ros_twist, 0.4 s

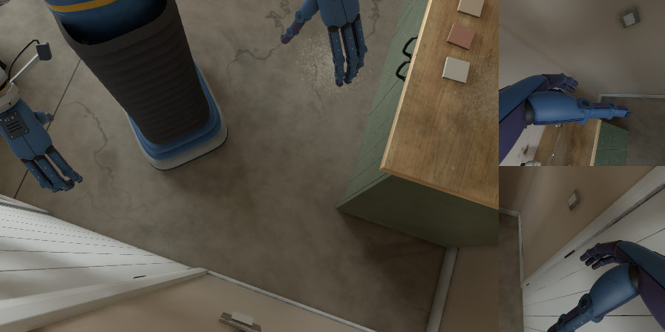R 499 -196 1307, 0 0 -100, 100 0 0, 116, tips 15 -27 139, 23 111 142, 6 111 142, -11 111 137. L 543 327 1387, 0 0 -100, -100 0 0, 103, tips 72 -17 138, 25 -135 132, 6 -135 141, -12 -125 135. Camera 845 46 2081, -20 9 -98, 43 90 -1

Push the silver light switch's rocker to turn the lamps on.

right_twist: {linear: {x: 0.000, y: 0.000, z: 0.000}, angular: {x: 0.00, y: 0.00, z: 0.00}}
right_gripper: {position: 0.116}
right_thumb: {thumb_x: 0.000, thumb_y: 0.000, thumb_z: 0.000}
right_index: {index_x: 0.000, index_y: 0.000, index_z: 0.000}
right_middle: {middle_x: 0.000, middle_y: 0.000, middle_z: 0.000}
right_ring: {ring_x: 0.000, ring_y: 0.000, ring_z: 0.000}
left_twist: {linear: {x: 0.000, y: 0.000, z: 0.000}, angular: {x: 0.00, y: 0.00, z: 0.00}}
left_gripper: {position: 0.032}
left_thumb: {thumb_x: -0.049, thumb_y: -0.141, thumb_z: -0.083}
left_index: {index_x: 0.004, index_y: -0.026, index_z: -0.024}
left_middle: {middle_x: -0.002, middle_y: -0.043, middle_z: -0.031}
left_ring: {ring_x: -0.011, ring_y: -0.054, ring_z: -0.038}
